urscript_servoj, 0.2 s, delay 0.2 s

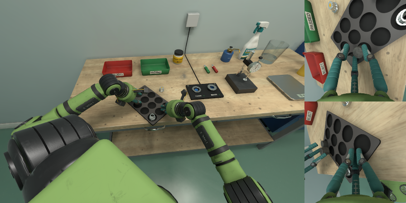R joints 43 -12 -59 67 -135 56 10, 471 265 920, 18 70 -70, 77 -54 -35, 8. L joints -25 52 23 130 -134 74 -8, 411 396 960, 56 3 -83, -37 -88 -28, 37. Torso joints 802. Camera 109 48 1467, 50 41 -76, 63 -78 0
servoj([0.7486, -0.2076, -1.0265, 1.1720, -2.3603, 0.9705, 0.1675]) # right
rq_move(234) # right
servoj([-0.4430, 0.9099, 0.4004, 2.2639, -2.3394, 1.2841, -0.1386]) # left
rq_move(161) # left
set_torso([0.802])

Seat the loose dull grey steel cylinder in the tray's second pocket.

servoj([0.7433, -0.2123, -1.0286, 1.1554, -2.3677, 0.9662, 0.1770]) # right
rq_move(244) # right
servoj([-0.4332, 0.9074, 0.3829, 2.2581, -2.3554, 1.2815, -0.1273]) # left
rq_move(186) # left
